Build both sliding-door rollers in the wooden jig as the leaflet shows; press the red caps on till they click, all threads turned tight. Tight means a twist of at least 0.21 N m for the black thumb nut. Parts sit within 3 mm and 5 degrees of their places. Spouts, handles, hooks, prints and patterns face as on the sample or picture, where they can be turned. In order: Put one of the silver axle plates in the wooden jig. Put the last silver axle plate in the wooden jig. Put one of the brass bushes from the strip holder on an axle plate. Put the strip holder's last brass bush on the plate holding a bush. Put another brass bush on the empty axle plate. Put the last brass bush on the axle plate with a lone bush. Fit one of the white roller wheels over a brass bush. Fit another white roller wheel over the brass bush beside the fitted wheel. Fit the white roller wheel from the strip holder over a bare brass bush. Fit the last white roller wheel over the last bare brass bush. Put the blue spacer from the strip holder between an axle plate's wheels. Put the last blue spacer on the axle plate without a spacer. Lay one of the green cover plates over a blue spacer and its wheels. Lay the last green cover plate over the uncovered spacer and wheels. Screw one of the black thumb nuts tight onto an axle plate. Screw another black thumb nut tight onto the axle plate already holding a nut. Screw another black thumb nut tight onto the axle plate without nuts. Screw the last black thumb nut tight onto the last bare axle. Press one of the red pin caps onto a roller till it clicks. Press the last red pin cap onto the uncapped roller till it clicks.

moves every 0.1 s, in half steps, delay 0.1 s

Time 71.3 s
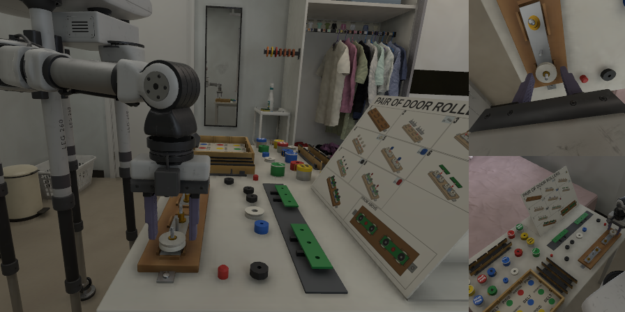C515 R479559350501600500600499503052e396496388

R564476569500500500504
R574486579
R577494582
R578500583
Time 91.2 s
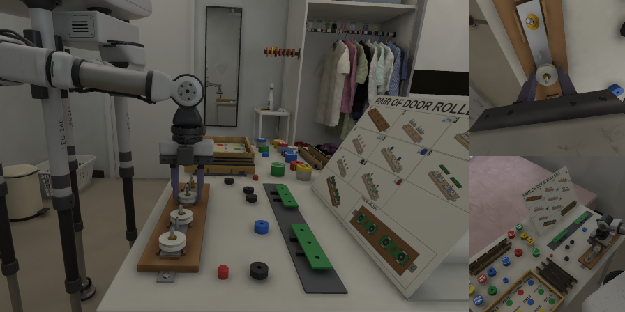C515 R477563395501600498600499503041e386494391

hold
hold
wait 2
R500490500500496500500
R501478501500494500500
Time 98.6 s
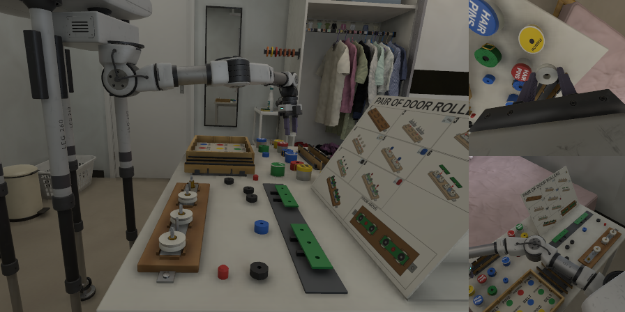C515 R564550553512599489578498562040e501491491

R436490406500512503500
R436498403500512503500
R437500404500512503500
R437500404500514503500
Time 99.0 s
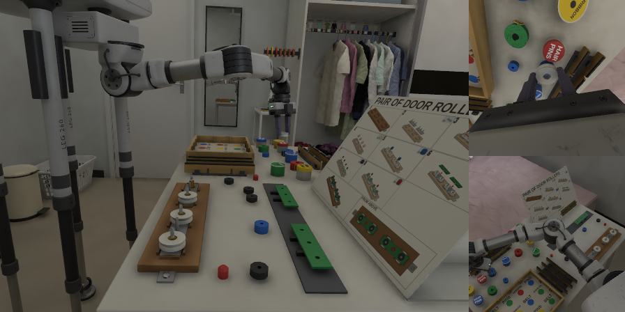C515 R552548533510599488583498555040e500485465

R436500406500514503500
R437502404501512501500
R437502404500512500500e456496400
R437500404499514501500e451496407
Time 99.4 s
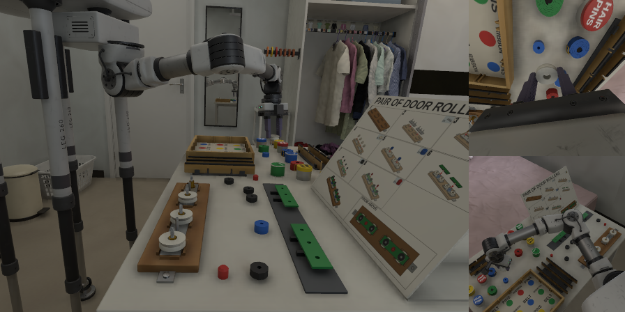C515 R539548513509599488588498547040e494482443

R439500406500514503500e444492411
R439502406500512503500
R439502406500512500500
R439500406500512500500
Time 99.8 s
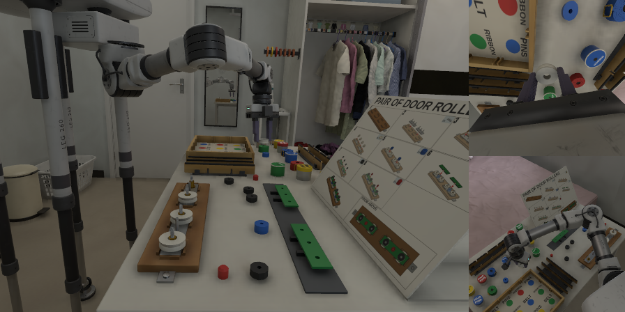C515 R526548494507599487592499539040e482480424

R439498406499512501500
R439500406499514501500
R439500406499514501500
R439500406501512501500
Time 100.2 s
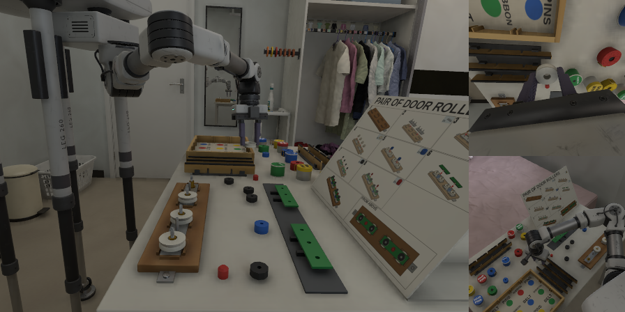C515 R514548474506599486595498530040e465478407

R439500406501512501500
R439502406499512501500
R439500406499512501500e387504458
R439500406499512501500e382506465
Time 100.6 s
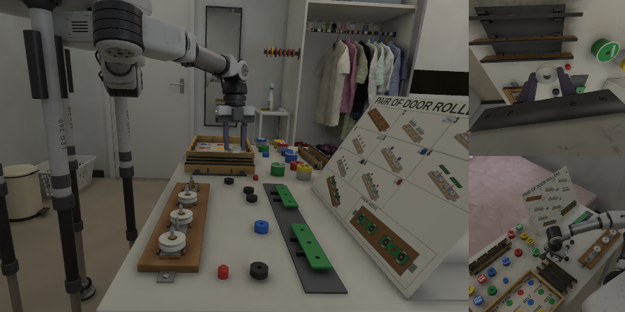C515 R501548454505599485598499522040e443477395

R439500406500514500500e378506475
R439502406499514499500e377504485
R439504408497512500500
R440508410499512501500
